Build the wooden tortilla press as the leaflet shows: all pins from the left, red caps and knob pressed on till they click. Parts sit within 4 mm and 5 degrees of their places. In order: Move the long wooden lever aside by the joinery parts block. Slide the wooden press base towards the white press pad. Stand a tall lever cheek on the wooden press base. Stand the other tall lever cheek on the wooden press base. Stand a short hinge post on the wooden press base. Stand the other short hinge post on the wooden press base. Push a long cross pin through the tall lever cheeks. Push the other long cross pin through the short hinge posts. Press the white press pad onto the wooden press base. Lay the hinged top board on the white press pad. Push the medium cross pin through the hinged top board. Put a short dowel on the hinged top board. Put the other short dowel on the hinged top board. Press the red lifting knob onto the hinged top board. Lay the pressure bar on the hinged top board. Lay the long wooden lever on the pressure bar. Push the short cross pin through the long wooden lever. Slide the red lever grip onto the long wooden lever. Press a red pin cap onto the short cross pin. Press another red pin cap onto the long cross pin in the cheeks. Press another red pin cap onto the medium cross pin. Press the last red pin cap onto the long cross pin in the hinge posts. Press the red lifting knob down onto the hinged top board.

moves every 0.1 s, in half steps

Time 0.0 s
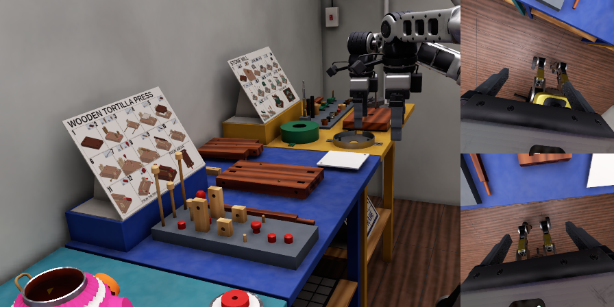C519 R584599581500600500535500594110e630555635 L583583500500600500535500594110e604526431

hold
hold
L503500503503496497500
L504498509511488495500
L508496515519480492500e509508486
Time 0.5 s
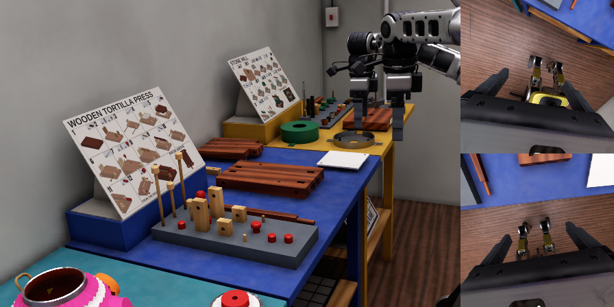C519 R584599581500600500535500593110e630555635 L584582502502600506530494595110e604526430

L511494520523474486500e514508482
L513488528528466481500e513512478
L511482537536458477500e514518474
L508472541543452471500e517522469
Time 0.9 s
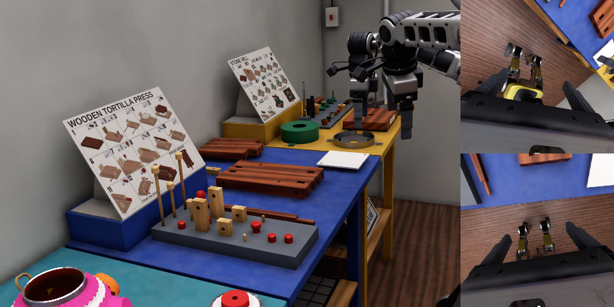C519 R584599581500600500535500594110e630555635 L586579509512594531500469595110e607529426

L505460546549446464500e518528465
L497444548553440457500e518534461
L486430546557434447500e518540461
L473414541563432436500e518546461
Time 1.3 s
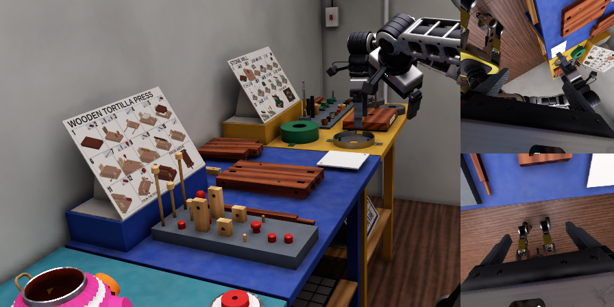C519 R584599581500600500535500593110e630555635 L585566519517567572445446564110e611536418

L458400530567432427500e514554462
L440390514571432416500e510560463
L421390494574436403500e506564466
L401398474577442391500e501568469
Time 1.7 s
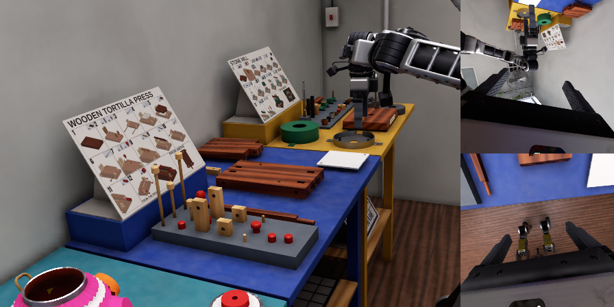C519 R584599581500600500535500594110e630555635 L570543520500512599401484502110e614548410

L384416453579448381500
L370444438579456373500
L365480431581466364500
L364524437580474358500
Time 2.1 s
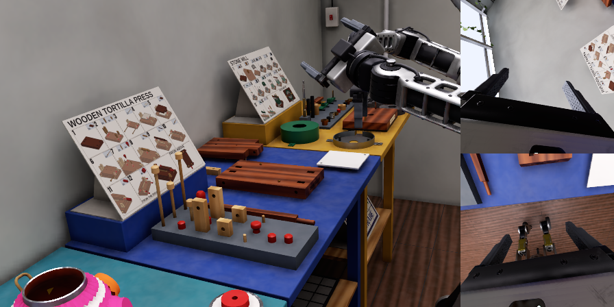C519 R584599581500600500535500594110e630555635 L543534507460474588437577494110e611563406

L374570454576482353500
L392610478571488350500
L422644508565492347500e451568518
Re502496500 L458666541554496347500e446558525
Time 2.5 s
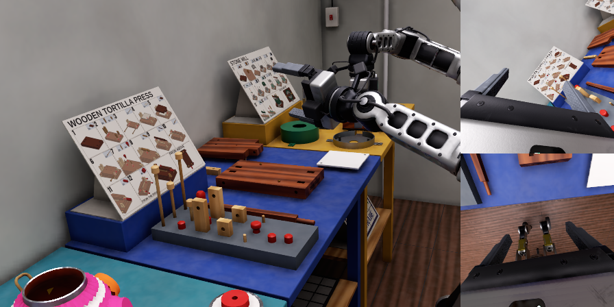C519 R584599581500600500535500593110e630555635 L522559504433497574538584538110e603577407

L499670564543500350500e442544532
L527662580531500353500e432534543
L534618576512500386500e433520547
L524562558499498424500e437508548
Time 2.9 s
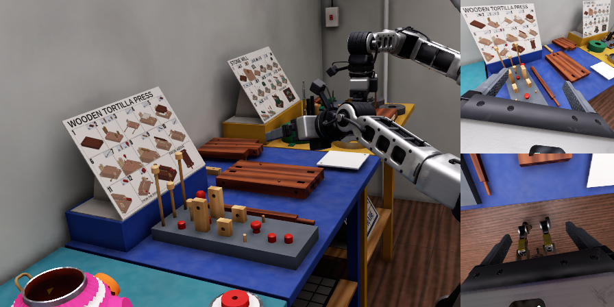C519 R584599581500600500535500594110e631554635 L527587520450540577586514549110e590585416

L513528548492498448500e442494549
L508510541485498464500e446484550
L509502537483498471500e450474551
L512500534481498474500e454468550
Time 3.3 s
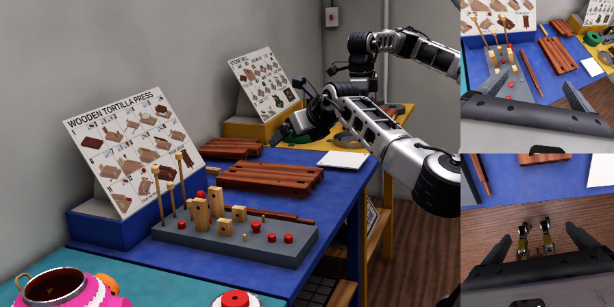C519 R584599581500600500535500593110e631554635 L529590529462560571587495550110e578582426

L513496530480496476500e460462548
Re498502500 L514492523477496481500e466458547
L514488517478494485500e473458543
L513488513478492487500e480458538
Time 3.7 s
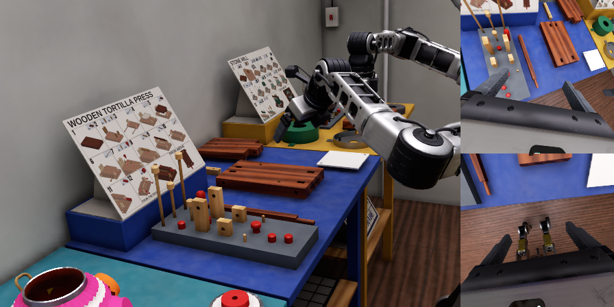C519 R584599581500600500536500593110e630555635 L532588533469575558584492554110e571573436

L512486509479492490500e484456537
L511486504480494492500e489460531
L510486500480494494500e492462529
L508486500483492496500e495466524
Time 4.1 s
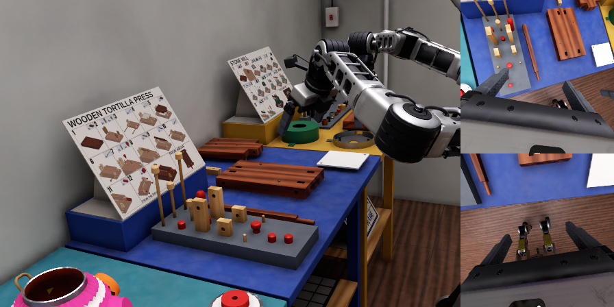C519 R584599581500600500535500593110e630555635 L534585534471584546581495559110e568564443

L508488498487492497500e497470521
L506490499489494498500e499476515
L503492497492496500500
L501494498494498499500
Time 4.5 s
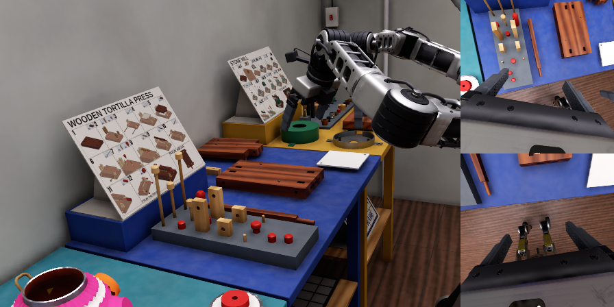C519 R584599581500600500535500594110e630555635 L536583533470588537578500563110e568559447

L502498500
hold
hold
R500482500
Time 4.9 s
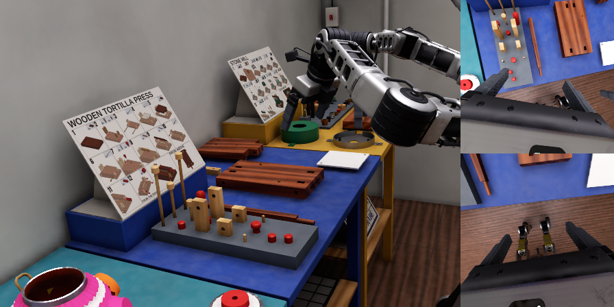C519 R584599581500600500535500593110e630555635 L536583533470588536577500563110e568559447

R500462500
R500450500
R500450500
R500458500
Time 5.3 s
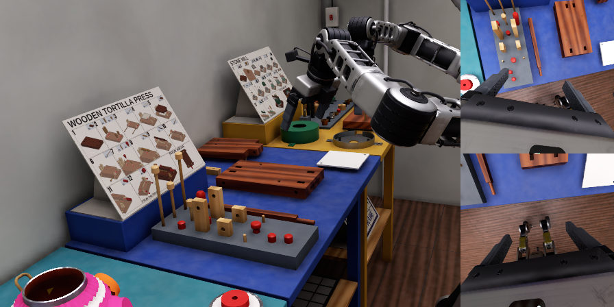C519 R584589581499600500536500593110e631551634 L536583534470588536578500563110e568559447

R500472500
R500484500
hold
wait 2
R500502498
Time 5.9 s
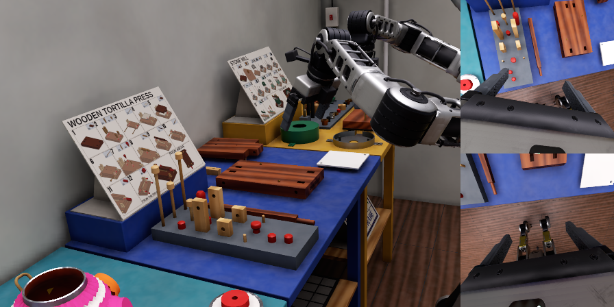C519 R584586581500600500535500593110e631549633 L536583534470588536578500563110e568559447

R501502496496502499500
R504502491491506498500
R507502484487510497500e507500504
R509502475480514494500e507500504
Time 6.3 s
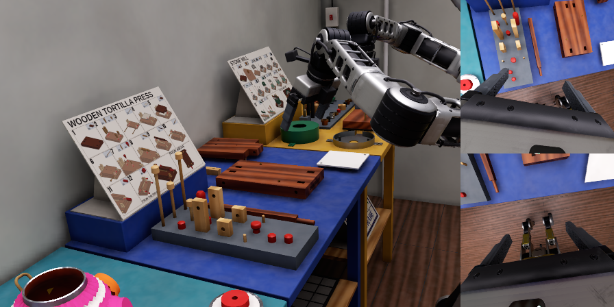C519 R584586579501600494539505592110e631550633 L536583534470588536577500563110e568559447

R509498467473518492500e508504508
R511496460469524489500e507510511
R512492456464528486500e509512512
R513484450459534481500e511512514
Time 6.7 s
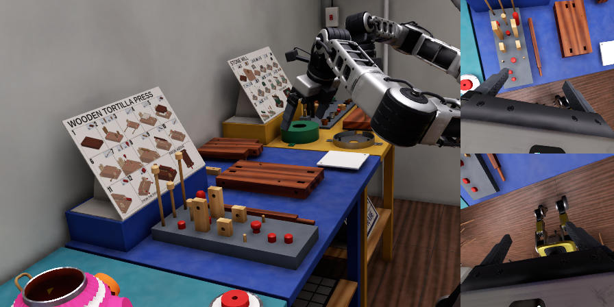C519 R587585571506596471555521581110e633551636 L536583534470588537578500563110e568559448

R512474446453538476500e514514515
R511464444450544471500e516514517
R508452445446548463500e517518519
R501436451442550456500e519520520
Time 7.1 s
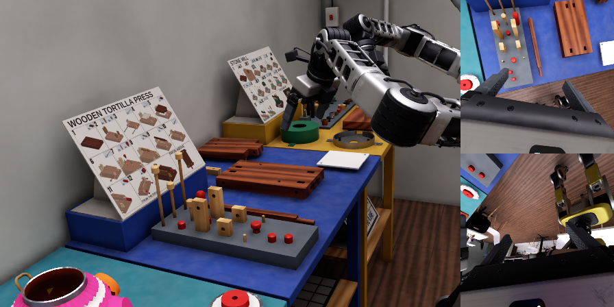C519 R589578559510577437582530548110e636554639 L536582534470588537578500563110e568559448

R492422459439552449500e521522520
R482412469437554441500e523524521
R472402484433556434500e525522521
R458396504429554424500e527522520
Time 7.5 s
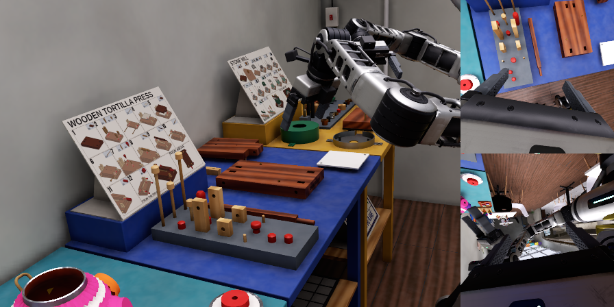C519 R585559552502536407600500502110e641559643 L536582534470588537578500563110e568559448

R445394527425552417500e529524520
R432398551421548410500e531524519
R423410576418544404500e533524519
R414428598413540401500e535526518
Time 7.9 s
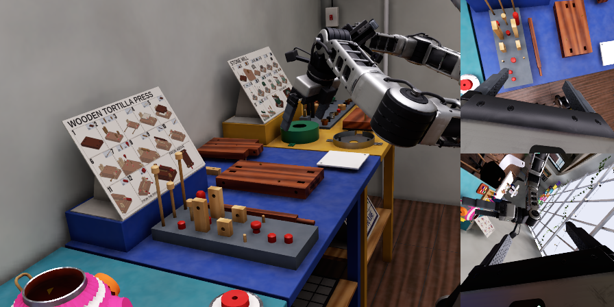C519 R572538562473487405574434488110e648563647 L536583533470588537577500563110e568559448

R409450620409536400500e535524516
R410474634404532399500e534522515
R414496641401532402500e534520513
R424512633407532411500e529514510
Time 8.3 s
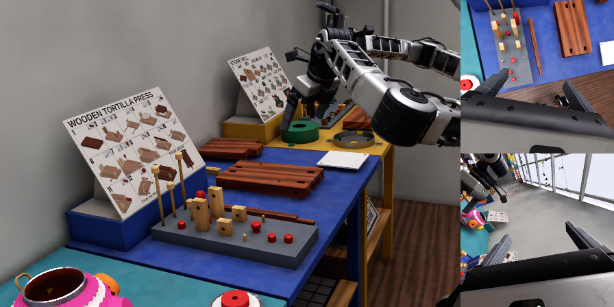C519 R553531590432465436512408538110e655568651 L536583534470588537578500563110e568559447

R440518611421530424500e520504506
R457518586434530437500e509500502
R470520565446528445500e502494500
R482526545455524447500e500490498
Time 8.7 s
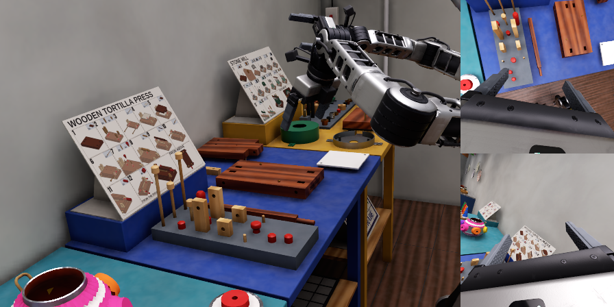C519 R542535610407481469485441580110e658567651 L536583534470588536577500563110e568559447

R494528534459520448500e500488498
R504534526463518449500e498492499
R513540520468518450500
R522548513470516450500
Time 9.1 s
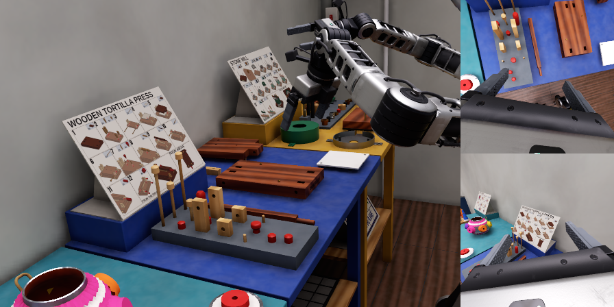C519 R543543616402512484481473595110e657565651 L536582534470588536578500563110e568559448

R527554510476516450500
R531564509484514450500
R535574510490510449500
R540578513496508449500
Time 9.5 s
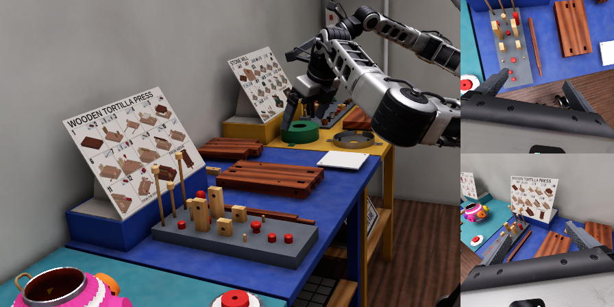C519 R549554618409541489485492599110e658563650 L536583533470588536578500563110e568559447

R545578516501506451500e506488499
R547574516501502452500e503486497
R547568516502500456500e503486497
R546560514503500460500
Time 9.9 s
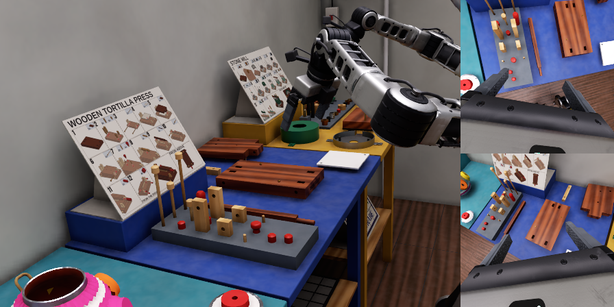C519 R559572621432573492486498599110e659560650 L536583533470588536577500563110e568559448

R544548512502498465500
R537538510501498471500
R530530507503498477500e501490498
R524520505502498483500
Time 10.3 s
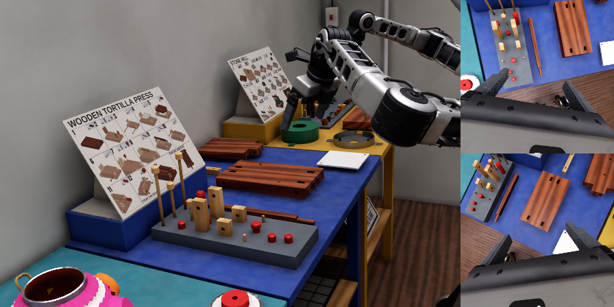C519 R568581623449586493484499599110e659559650 L536583534470588536577500563110e568559448

R515510503500498490500
hold
hold
R500500500
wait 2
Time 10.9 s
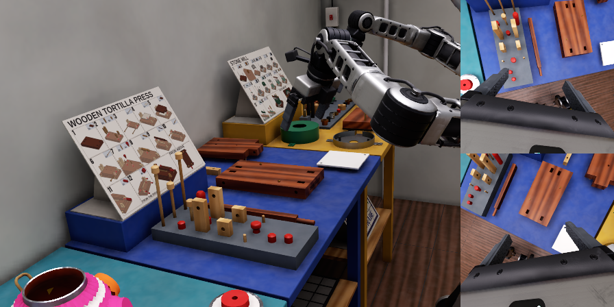C519 R570582624453588492484500599110e659559650 L536583534470588536577500563110e568559448

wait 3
B500500498
B500500489
B500500473
R502500501 L500500502 B500500456
